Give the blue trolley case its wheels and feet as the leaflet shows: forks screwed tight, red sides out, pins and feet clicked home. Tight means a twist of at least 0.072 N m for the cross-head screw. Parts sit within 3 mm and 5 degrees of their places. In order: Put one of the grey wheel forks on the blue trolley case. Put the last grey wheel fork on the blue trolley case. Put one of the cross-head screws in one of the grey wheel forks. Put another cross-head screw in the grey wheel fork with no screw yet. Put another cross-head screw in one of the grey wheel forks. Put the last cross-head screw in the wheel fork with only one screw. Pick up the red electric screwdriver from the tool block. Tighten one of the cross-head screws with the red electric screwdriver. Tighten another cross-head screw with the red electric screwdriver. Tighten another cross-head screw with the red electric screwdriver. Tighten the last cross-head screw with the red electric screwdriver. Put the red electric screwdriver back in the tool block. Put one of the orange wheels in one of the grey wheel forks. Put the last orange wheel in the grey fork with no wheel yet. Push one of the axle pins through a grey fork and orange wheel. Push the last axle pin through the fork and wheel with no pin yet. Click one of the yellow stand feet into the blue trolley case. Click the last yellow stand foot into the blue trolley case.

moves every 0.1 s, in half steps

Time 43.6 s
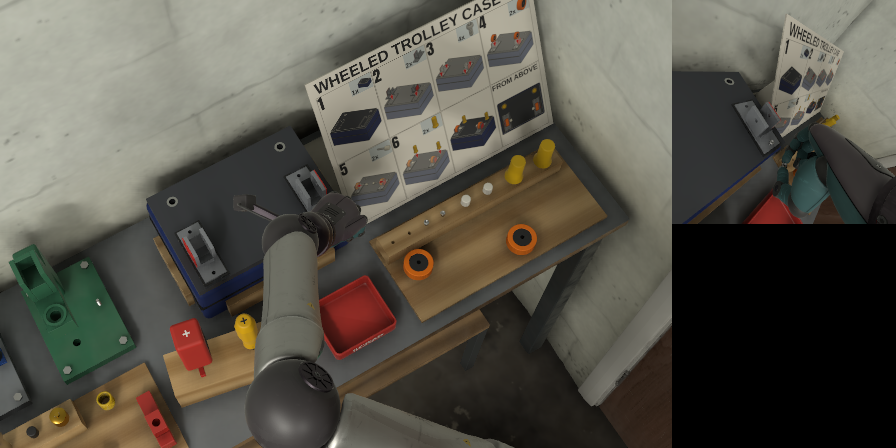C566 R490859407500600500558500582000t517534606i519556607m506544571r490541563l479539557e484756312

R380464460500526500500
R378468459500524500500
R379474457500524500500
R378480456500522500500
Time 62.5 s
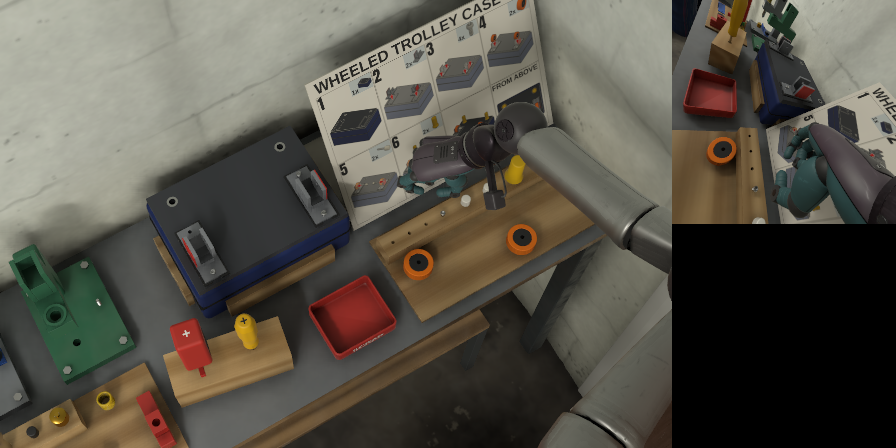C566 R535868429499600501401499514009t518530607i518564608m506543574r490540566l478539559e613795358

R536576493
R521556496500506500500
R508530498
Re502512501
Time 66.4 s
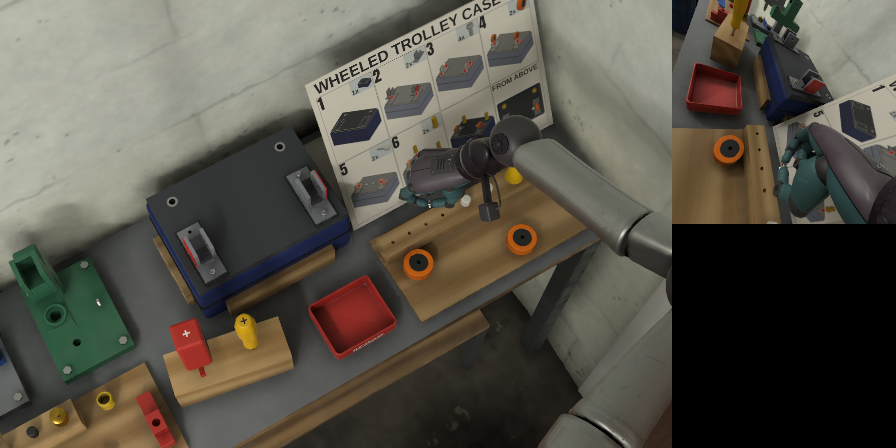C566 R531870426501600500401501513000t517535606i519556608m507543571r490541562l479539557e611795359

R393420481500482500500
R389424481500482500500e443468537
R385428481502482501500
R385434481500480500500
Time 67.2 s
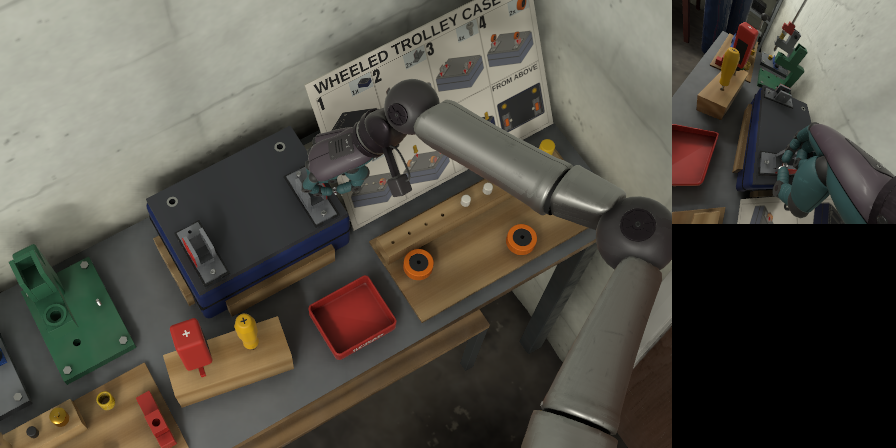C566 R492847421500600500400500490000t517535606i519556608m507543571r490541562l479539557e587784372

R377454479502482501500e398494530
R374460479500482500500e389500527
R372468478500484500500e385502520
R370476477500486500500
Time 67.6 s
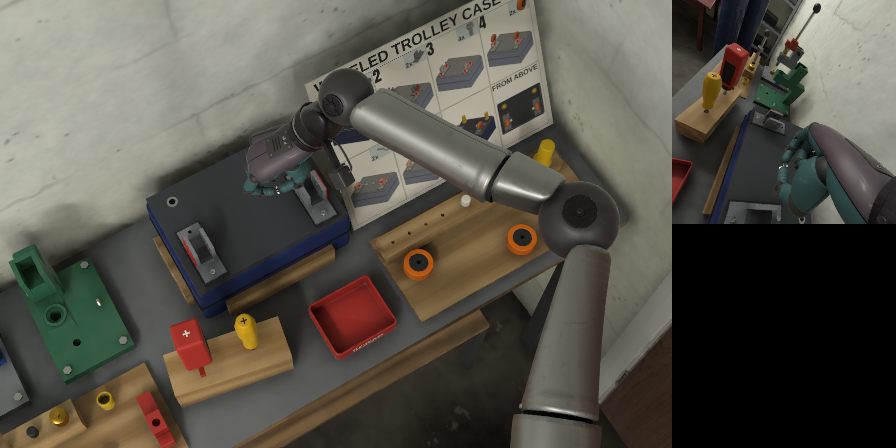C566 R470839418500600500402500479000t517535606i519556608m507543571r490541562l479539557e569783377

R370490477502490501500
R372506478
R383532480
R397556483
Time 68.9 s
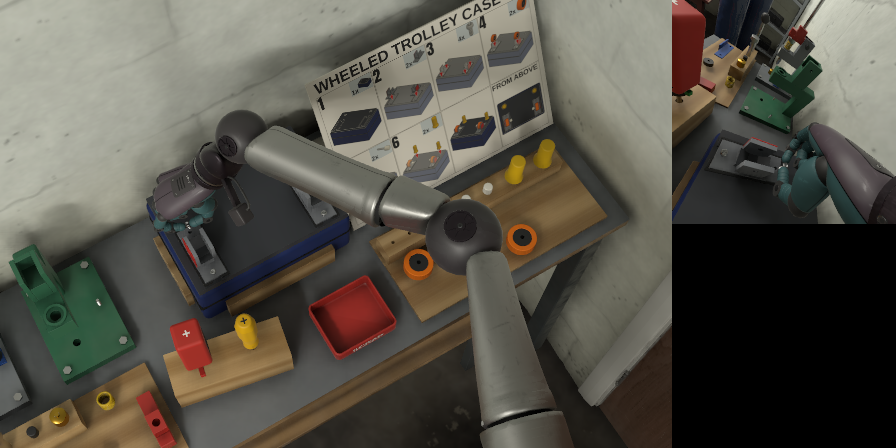C566 R436859413500600500403500475000t517535606i519556608m507543571r490541562l479539557e537796377

hold
R500502496
R500508496
R498512495
R500512496
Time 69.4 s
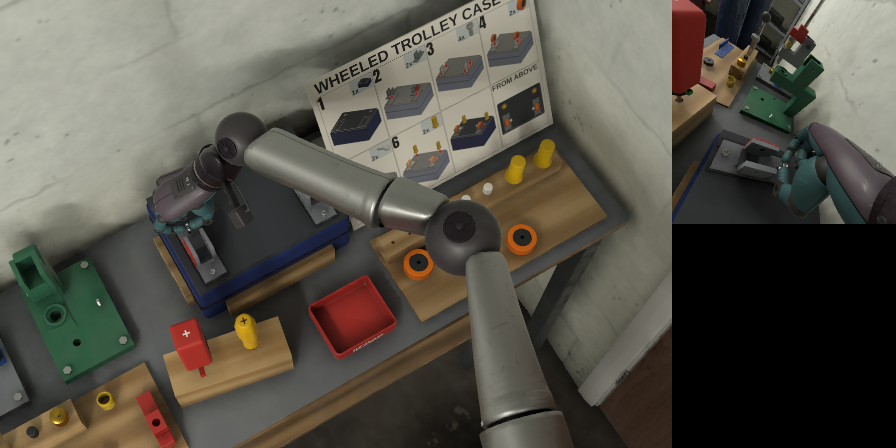C566 R436860412500600500403500475000t517535606i519556608m507543571r490541562l479539557e537796377

R501510498
R503510499
R503506499
hold
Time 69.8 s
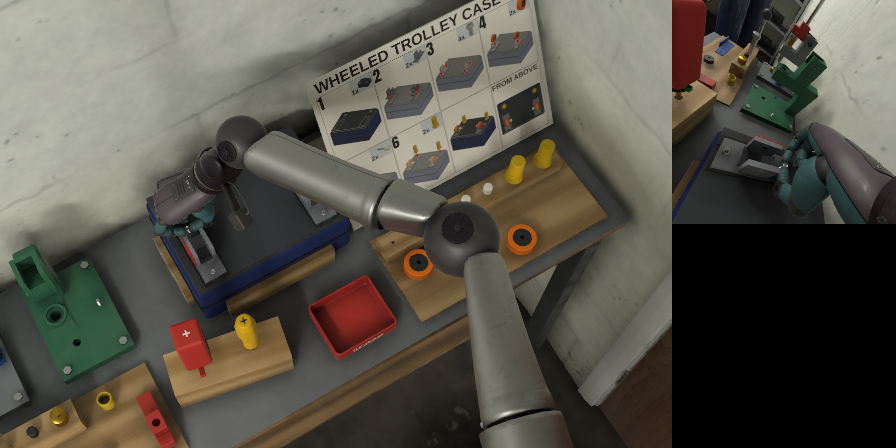C566 R436862412500600500403500475000t517535606i519556608m507543571r490541562l479539557e537797377

hold
hold
R504500497
R504504497
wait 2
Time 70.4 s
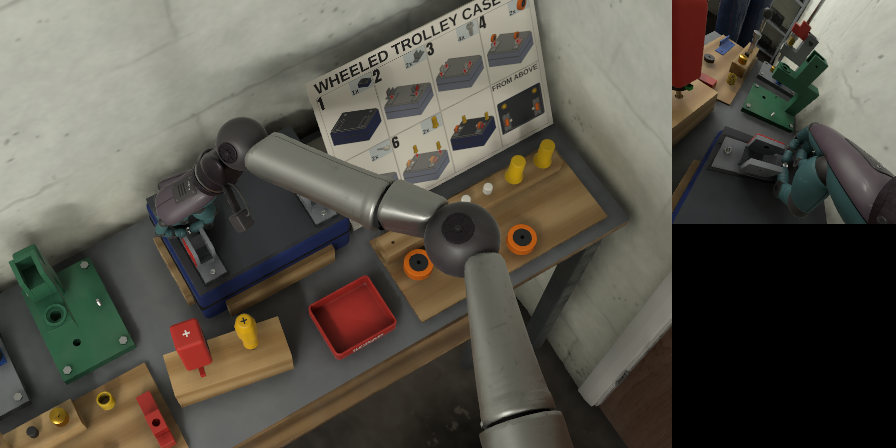C566 R436863412500600500403500475000t517535606i519556608m507543571r490541562l479539557e537798377

hold
hold
Rt500501500
Rt499500500i500499500
Rt500498500i500502500
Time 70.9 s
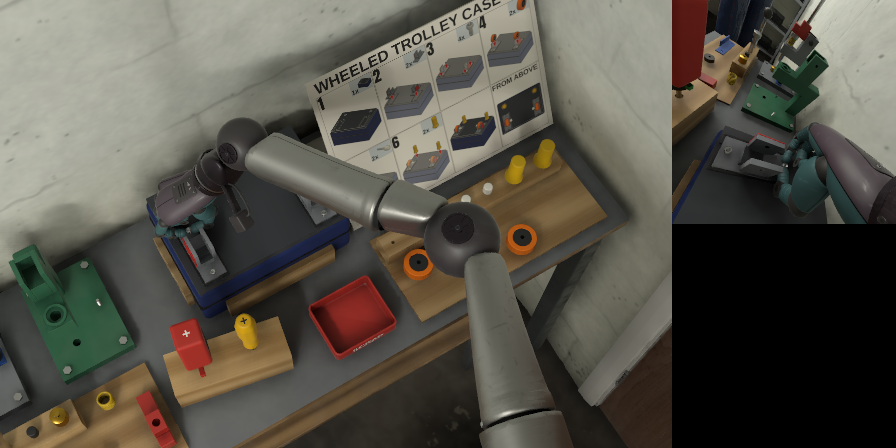C566 R436863412500600500403500475000t517535606i519556608m507543571r490541562l479539557e537798377

Rt500495501i499505500
Rt500495500
Rt500498500i499505500m500500501r500500501l500500501
Rm500500502r500500502l500500502
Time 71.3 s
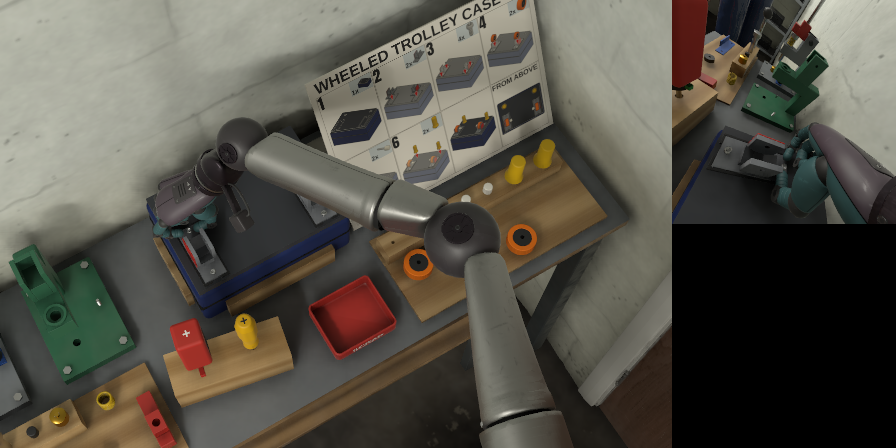C566 R436863412500600500403500475007t517530606i518562608m507543571r490541563l479539557e537798377

hold
Ri500501500m500500502r500500502l500500502
Rm500500502
Rr500499501
Rr500499501
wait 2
R503480499
R503464499
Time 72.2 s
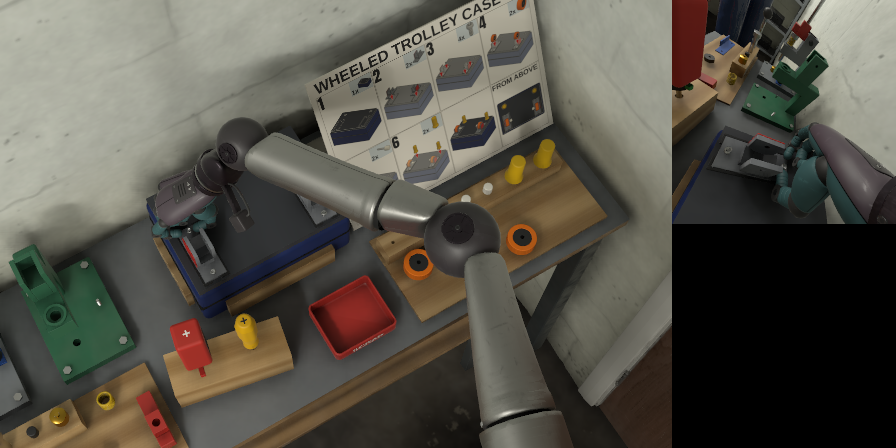C566 R436863412500600500403500475007t517531606i518563608m507543574r490540566l478539559e537798377

R502450501
R503454499
R503466499
hold
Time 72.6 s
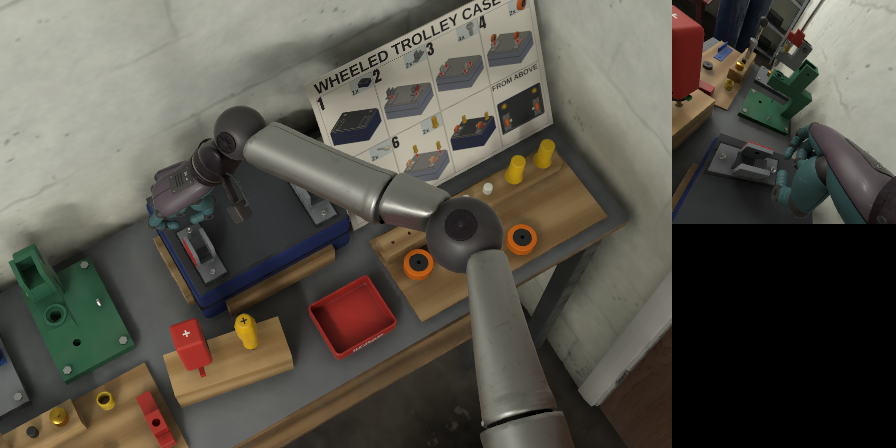C566 R436855412500600500403500475007t517531606i518563608m507543574r490540566l478539559e537793377

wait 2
R501498498
Rt501497505i499504506m499500505r500500501
Rt501486514i499517515m499505522r499499514l501498506
Rt502470518i501532517m497527543r498511540l501500526
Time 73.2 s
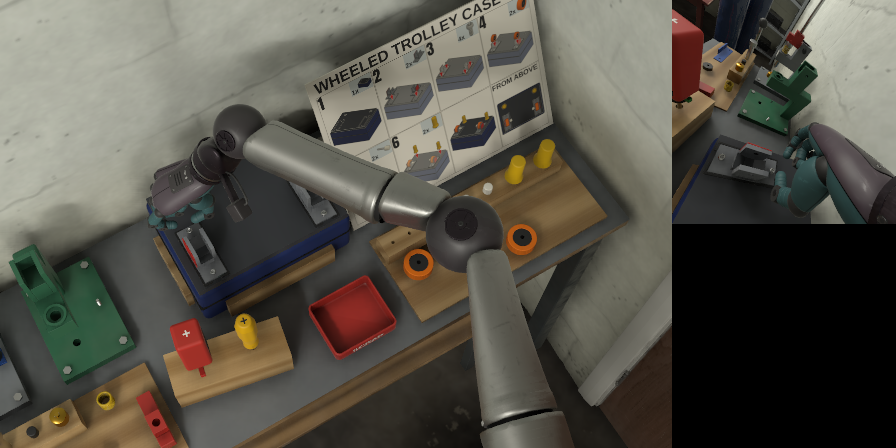C566 R436855412500600500403500475014t518527612i517569615m506543581r490539569l479539560e537793377

Rt499465512i504533510m497552545r497547554l497523546
Rt499472504i505525501m497553529r498564541l492558539
Rt497485499i503512498m501535510r499550518l492563518
Rt498492498m501519500r500527501l496540499
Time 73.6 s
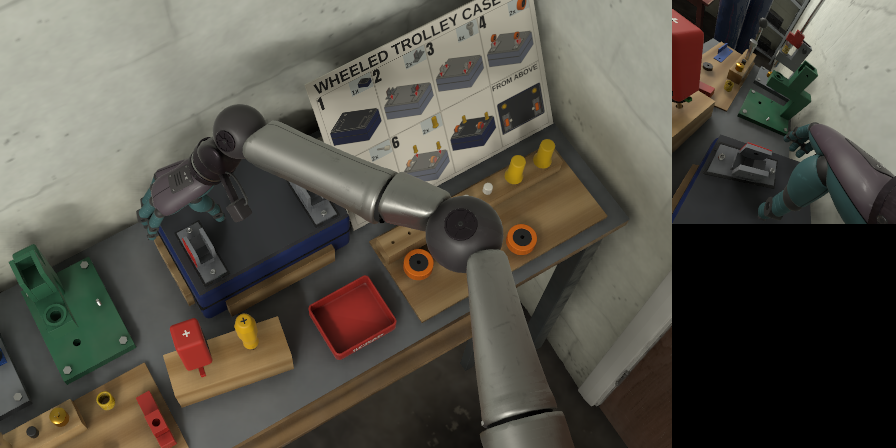C566 R436855412500600500403500475095t517491624i521604624m503597626r488595623l472586609e537793377

Rt498497499r500511498l500515495
Rl500506497
R504494497t499510502i500492502m500494500r500497499l501487504
R504482489t500517501i500484501m500488500r500489500l500494503
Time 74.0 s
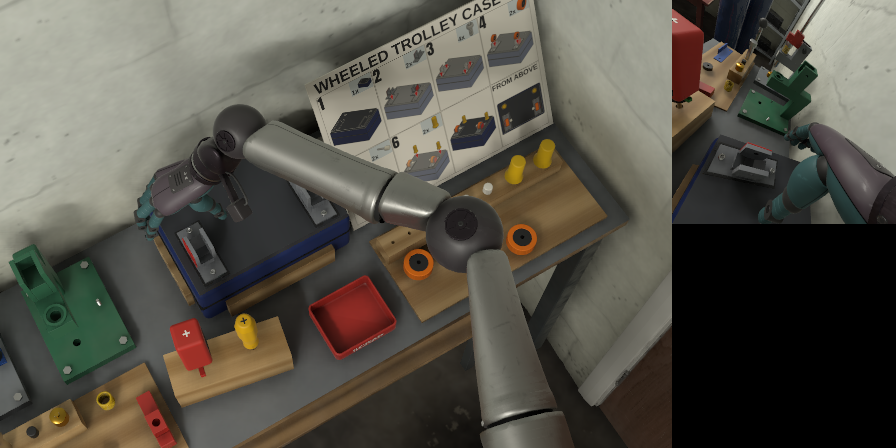C566 R436855412500600500403500475096t515489623i521604624m504605625r487605622l472600605e537793377

R505464475i500485501m500488500r500488500l500494503e518482501
R507446451501498503500t500511500i500489500m500488500r500489500l500493502e532472504
R509436427500498504500m500488500r500489500e545456502
R512432406499496506500t500506500i500495500m500495500r500495500e553446500
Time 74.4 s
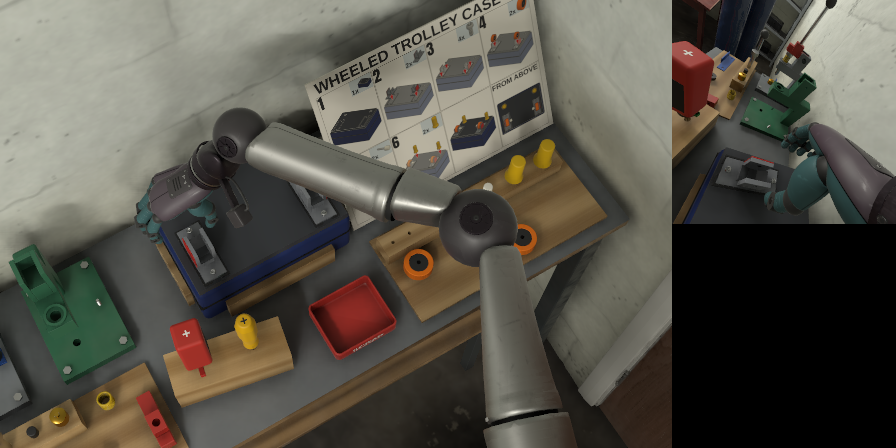C566 R436847406499600500403499474067t515506624i521588626m504589625r488590622l472587609e542788377

R513432392499496506500t500504500i500496500m500495500r500495500e553442495
R512436385499496506500t500501500i500501500m500499500r500497500
R513442383497496505500t500508500i500497500m500496500
R512446381497496505500t500501500i500500499m501500500
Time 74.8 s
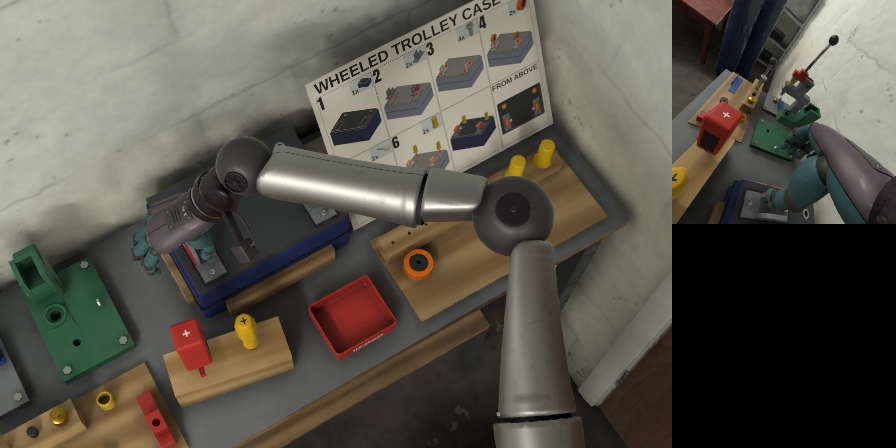C566 R438836387495600500404496472060t515510624i521586626m504584625r488585622l472585610e551777376

R515452380497496505500t500508500i500495500m500498500
R514464386497496505500t500497500i500499500m501500500e527456485
R513478399498496503500m500499500e520468488
R510494425498498503500i500501500
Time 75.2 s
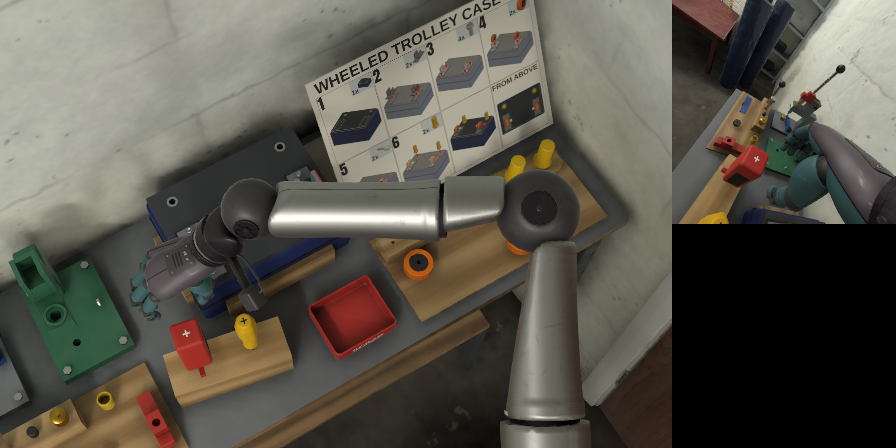C566 R440830367493600499405493470055t515512625i521582625m505583625r488584622l472585610e556768373

R507506451m499500500
R503508474
hold
R503500495500498500500
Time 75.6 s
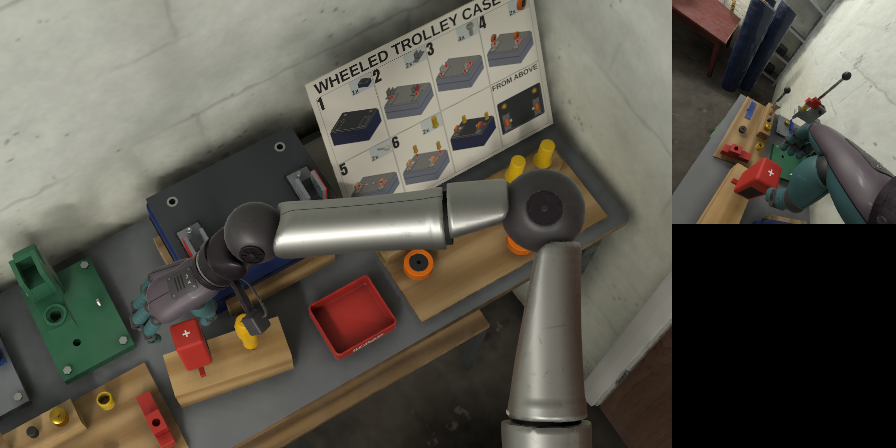C566 R440831361492600498405491470057t515511625i521583625m504583625r488584622l472585610e557767373

hold
hold
R504518497
R504542497
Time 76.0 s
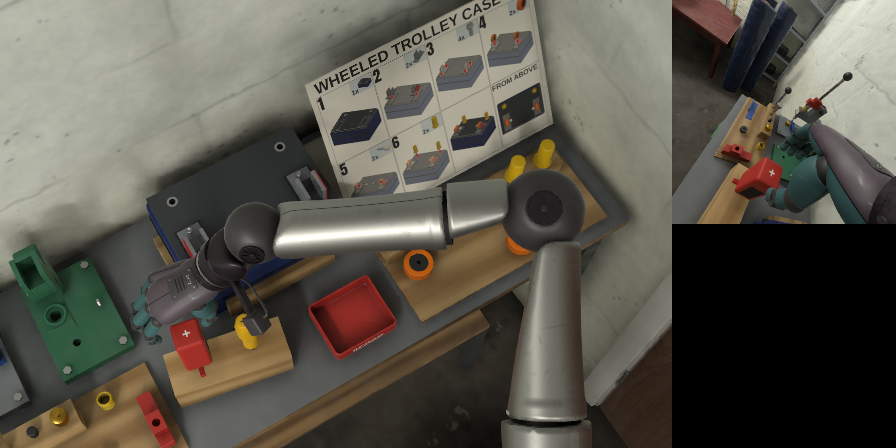C566 R440831361492600498405492469057t515511624i521583625m504583625r488584622l472585610e557767373

R504572497
R502588497501500503500
R502588497
R503580499e490542513
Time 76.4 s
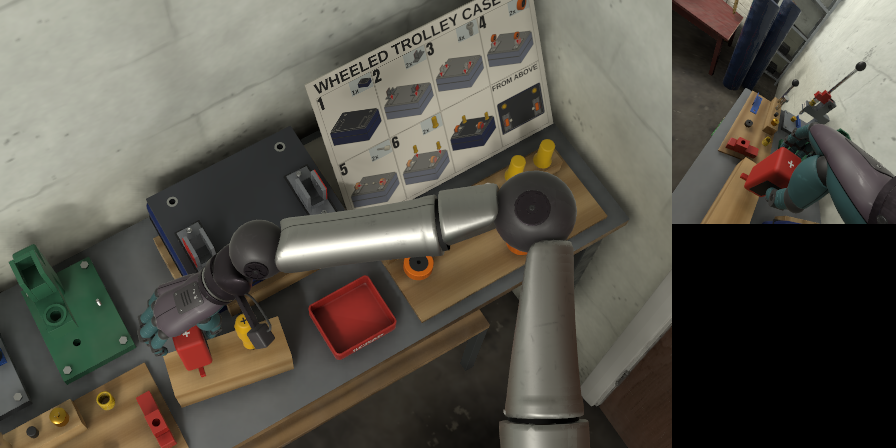C566 R440845361491600498405491469057t515511624i521583625m504583625r488584622l472585610e555772375

R503562499500500500500e491536511
R503544499e493528508
R502524497
hold
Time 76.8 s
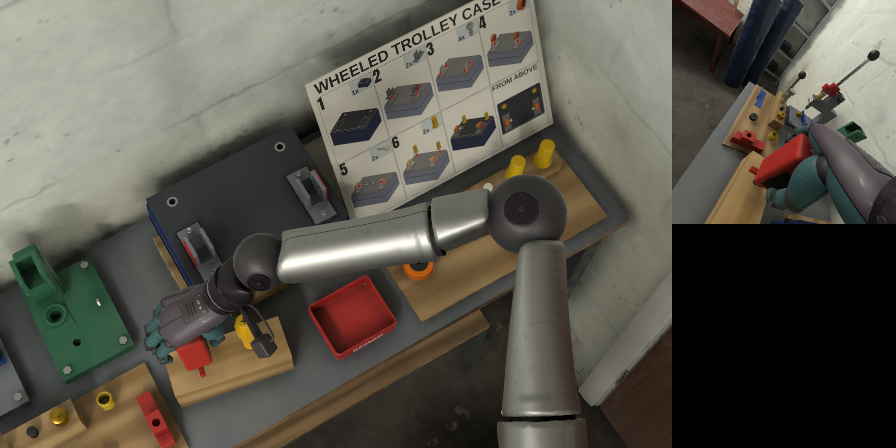C566 R440854361491600498405491469057t515511624i521583625m504583625r488584622l472585610e554777376

hold
R503498499
hold
Rt501508500i500493500m500493500
Rt502519501i501494502m500494502
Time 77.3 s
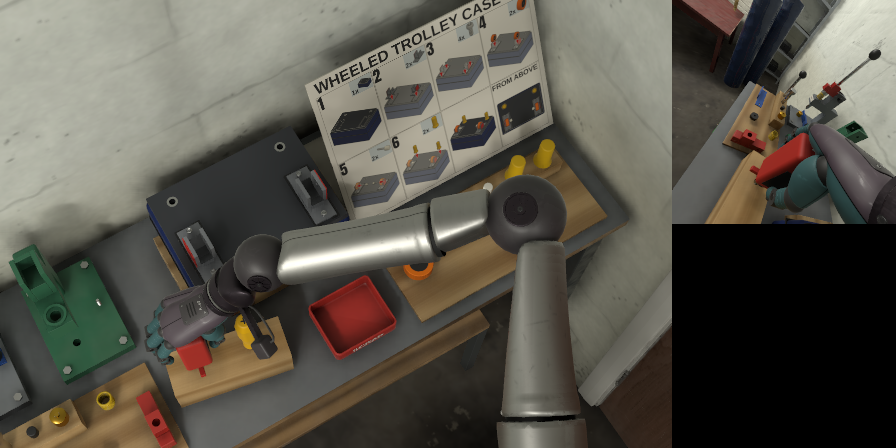C566 R440855361491600498405491469051t515514625i521580626m504580625r488584622l472585610e554778376

Rt502523499i502487499m500488497
Rt502526496i502487498m500488497
Rt502527495i502487498m500488496
Rt501526495i501487497m501488496
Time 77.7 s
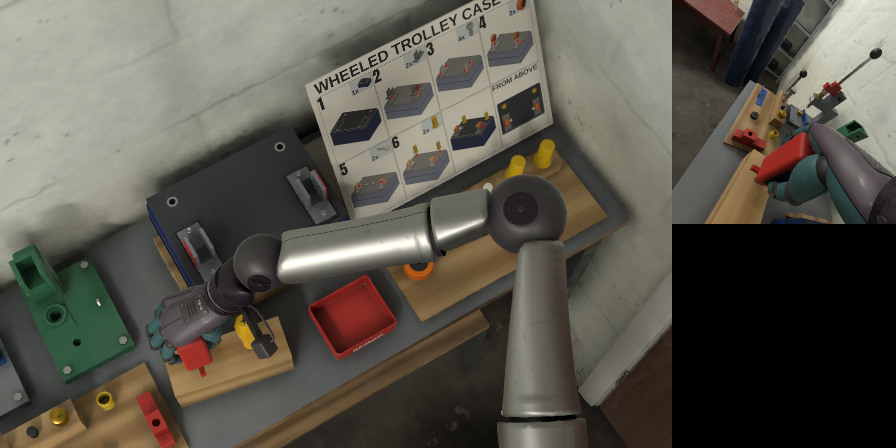C566 R441855361492600499405492469037t515519626i524571625m503572624r488584622l472585610e554777376

hold
hold
Rt502527495
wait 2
R500478496
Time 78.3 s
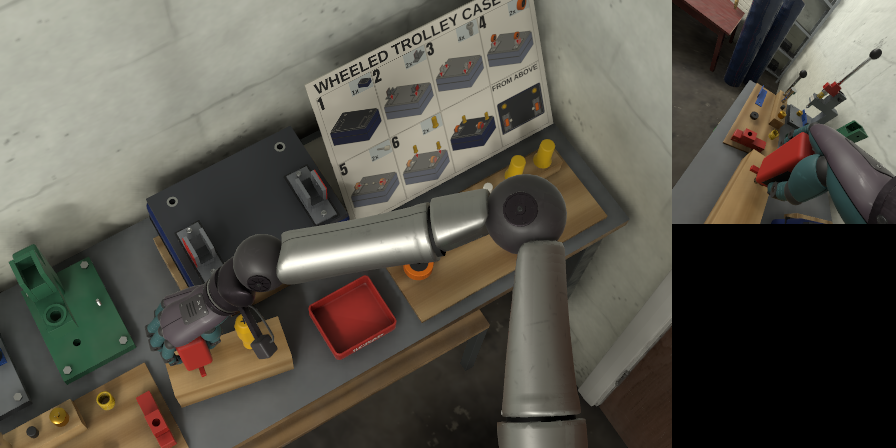C566 R441855361492600499405492469037t515519626i525570625m504571624r488584622l472585610e554777376

R500456496
R500428496
R502412497
R501404498e516466488
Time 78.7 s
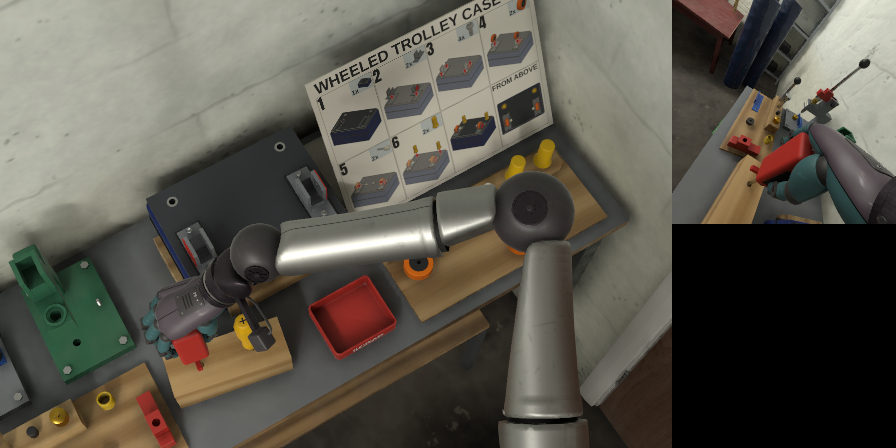C566 R441844361492600499405492469037t515519626i525570625m504571624r488584622l472585610e555772375

R503398504499502502500e516468488
R505396524499504502500
R511398550500506500500
R516408578498508499500
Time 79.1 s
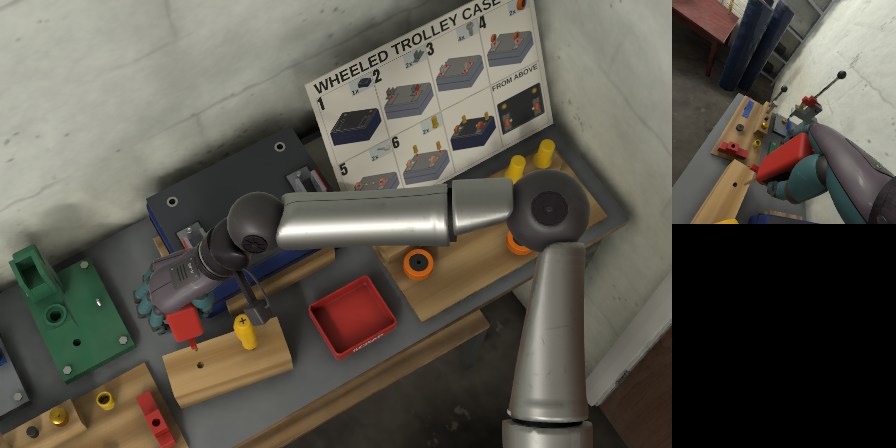C566 R441827366491600499405491471037t516519626i525571625m504572624r488584622l472585610e558767372

R520420599498510499500
R522438611499512497500e510508503
R523454614501512498500
R520478603
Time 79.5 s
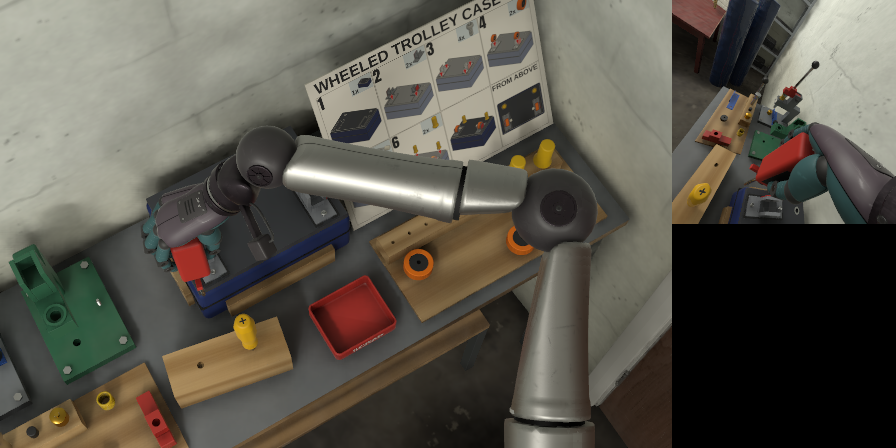C566 R445817385492600499403492478037t516519626i525571625m504572624r488584622l472585610e560767372

R517498583500506500500
R513516554
R508524527
R505518507
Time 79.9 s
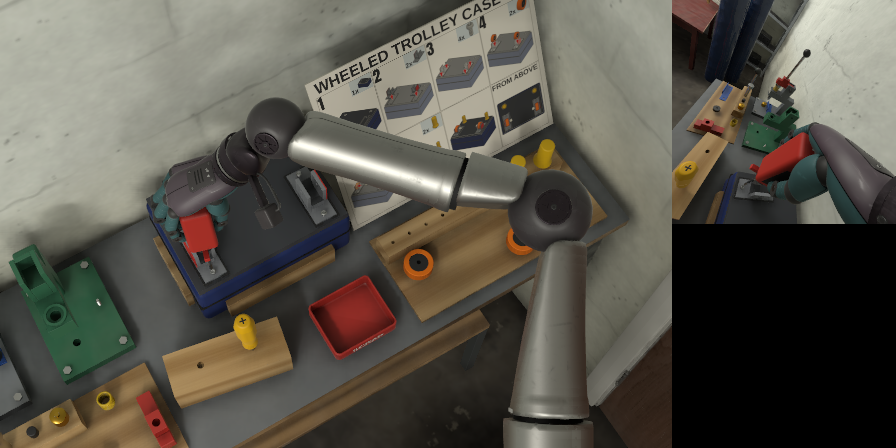C566 R446820394492600498402492480037t516519626i525571625m504572624r488584622l472585610e560771374

hold
hold
hold
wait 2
R501504498501500498500
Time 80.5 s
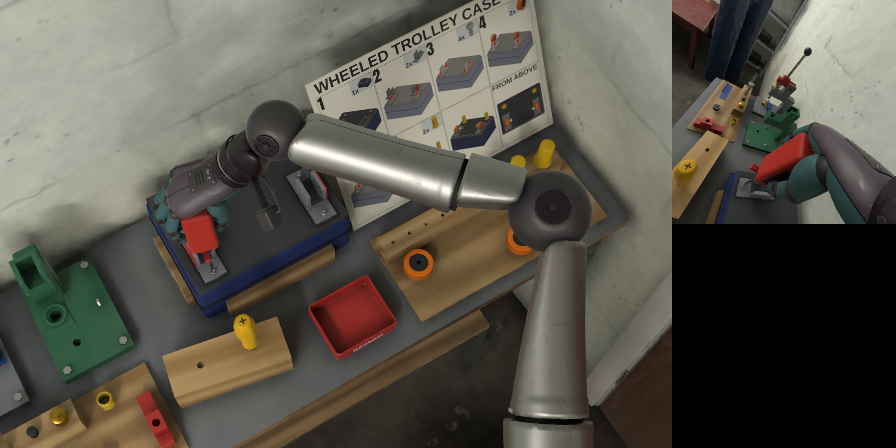C566 R447820394492600499402492480037t516519626i525571625m504572624r488584622l472585610e560771374

R498512499504502497500
R498516499
R499516497
R501518498
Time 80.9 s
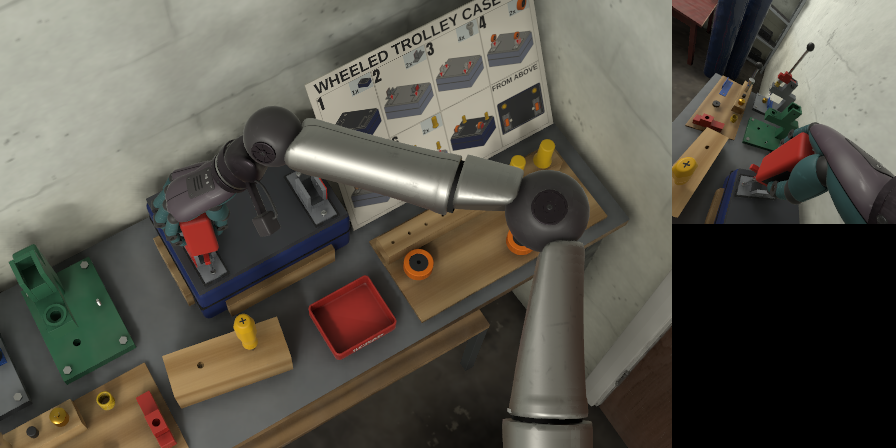C566 R446824394494600500402494481037t516519626i525571625m504572624r488584622l472585610e559771374

R501520498
R503518499
hold
hold
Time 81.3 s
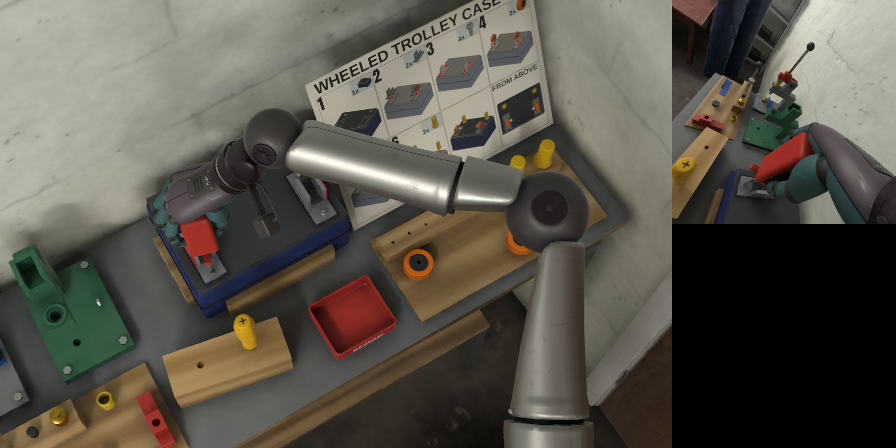C566 R446824394493600500402494481037t516519626i525570625m504571624r488584622l472585610e559771374

hold
hold
hold
R504516497
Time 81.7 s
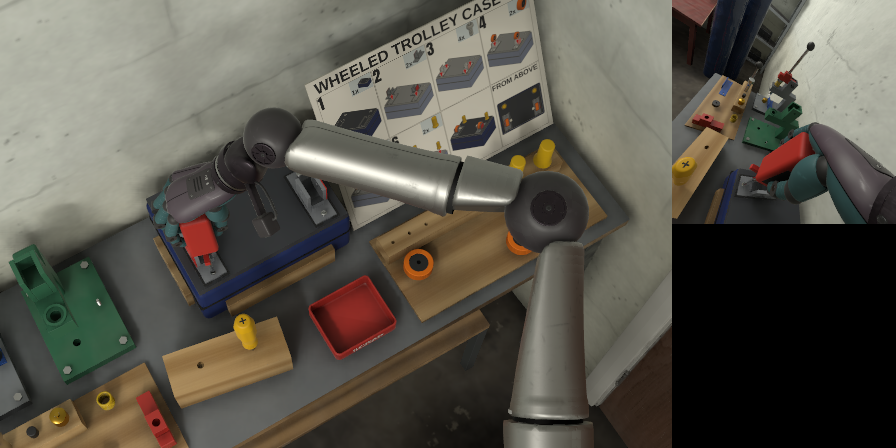C566 R446824395493600500402494481037t516519626i525570625m504571624r488584622l472585610e559772374

hold
hold
hold
hold
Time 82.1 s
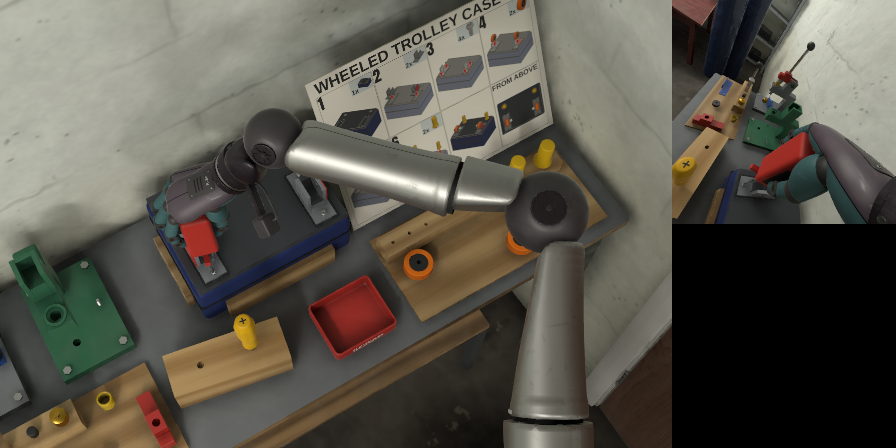C566 R446824394493600500402494481037t516519626i525570625m504572624r488584622l472585610e559772374

hold
hold
hold
hold
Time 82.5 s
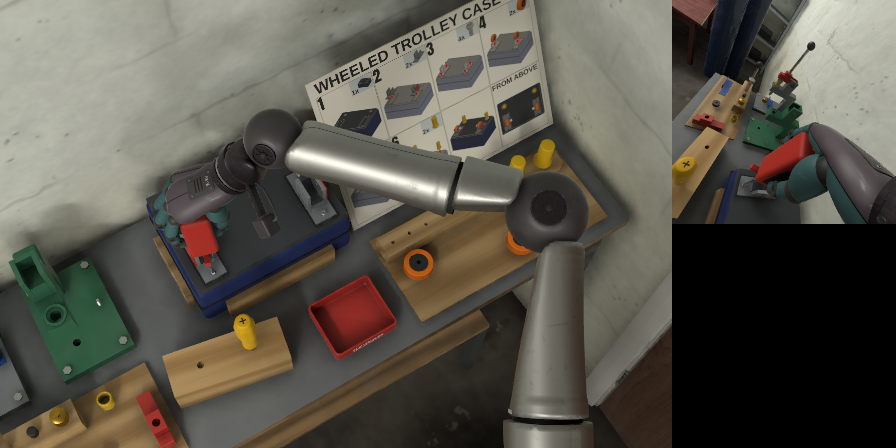C566 R446824394493600500402494481037t516519626i525570625m504572624r488584622l472585610e559772374

hold
hold
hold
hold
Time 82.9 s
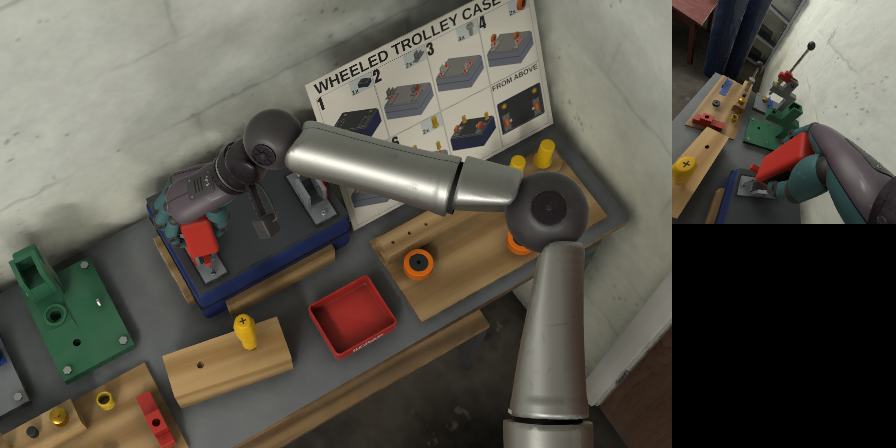C566 R446825394494600500402494481037t516519626i525570625m504572624r488584622l472585610e559772374

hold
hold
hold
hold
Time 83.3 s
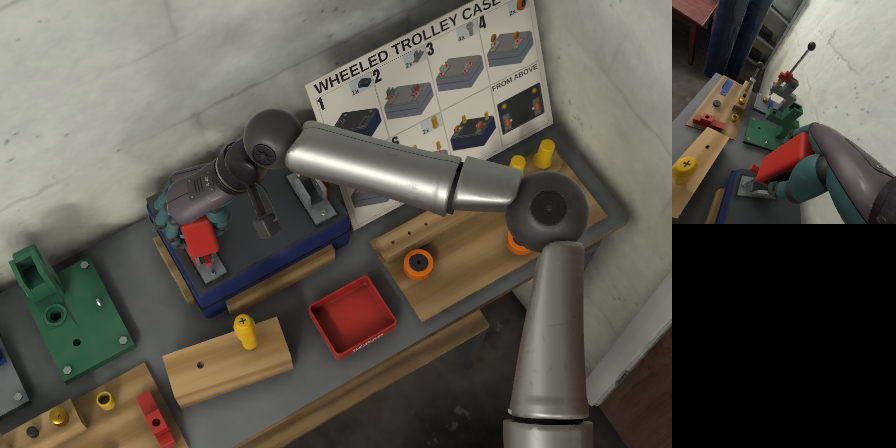C566 R446825394493600500402494480037t515519626i526570625m505572624r488584622l472585610e559772374

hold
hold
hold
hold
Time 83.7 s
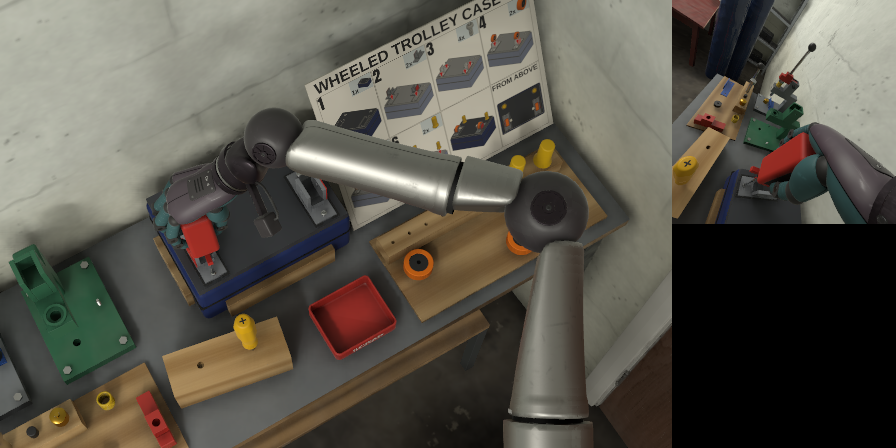C566 R446825394493600499402493479037t512520626i526570625m505574624r488584622l472585610e559772375

Rt506525495
Rt507525495
Rt508525495
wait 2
R502502501503502499500
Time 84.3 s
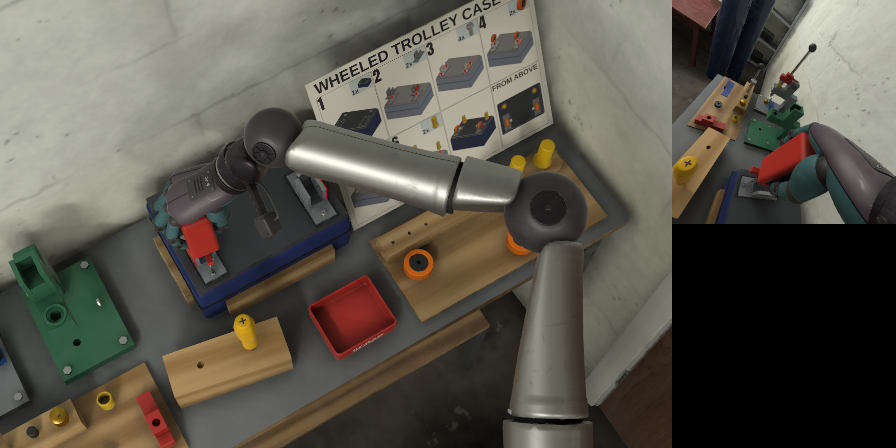C566 R446825394493600499402493479037t512520626i526570625m505574624r488584622l472585610e559773375

R502496501503500499500
R502494501503494499500
R503494499502488501500
R503494499500482500500
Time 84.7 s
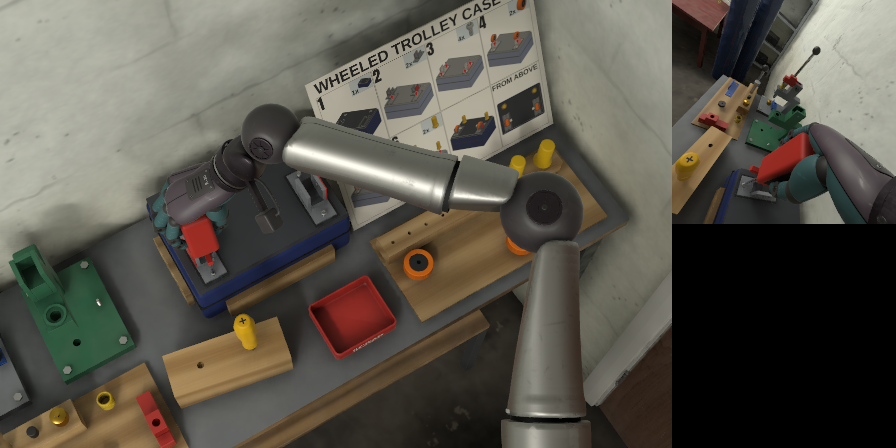C566 R446825394494600500404494473037t514520626i526570625m505573624r488584622l472585610e558773375

R503494499500478500500e483528509
R503494499500478500500
R504494497500480500500
R504492497500486500500
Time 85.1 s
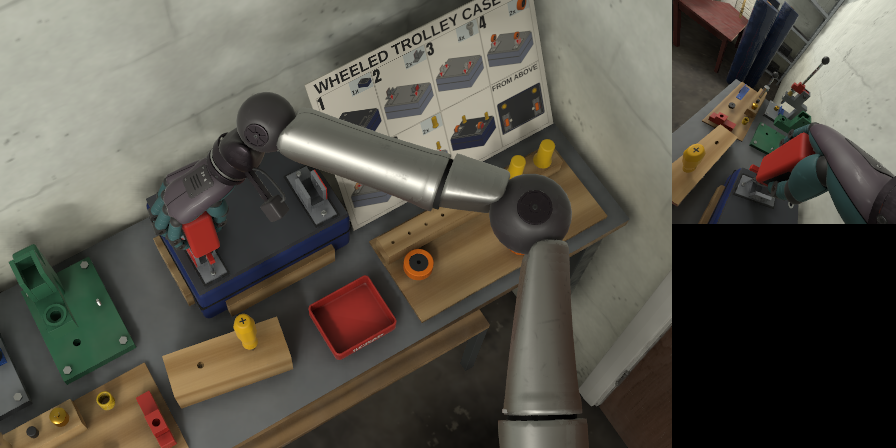C566 R446824395494600499408494461037t515520626i526570625m505573624r488584622l472585610e556777376

R502490497500492500500
R502484497
R502480497
hold
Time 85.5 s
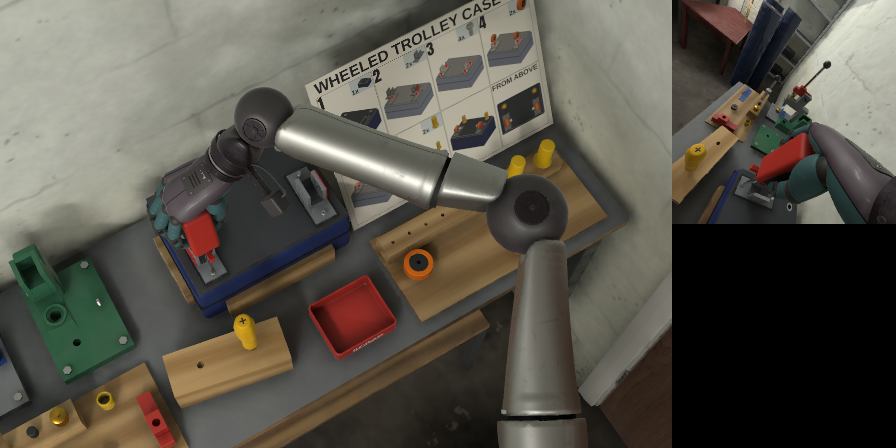C566 R446822394494600498409494459037t515520626i526570625m505573624r488584622l472585610e555777376

R503490499
hold
hold
hold
R511482501
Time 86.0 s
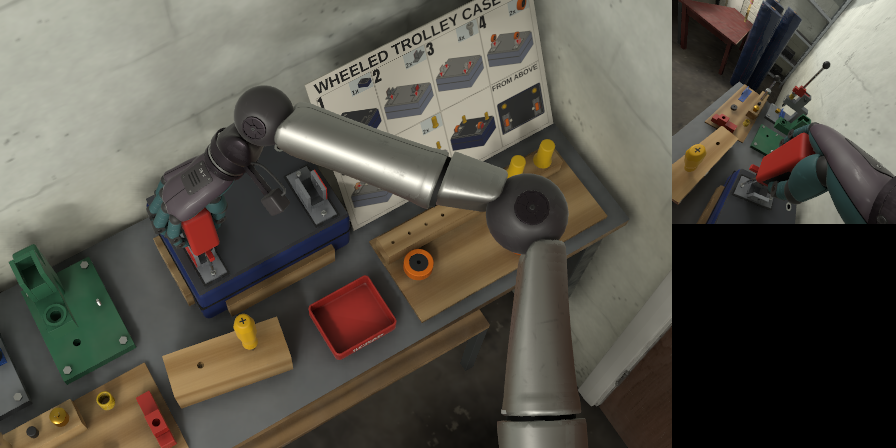C566 R446822395494600498409494459037t515520626i526570625m505573624r488584622l472585610e554777376

R523468508500502500500
R548458525502506501500
R572460539502510501500
R593470550500514500500e568490493
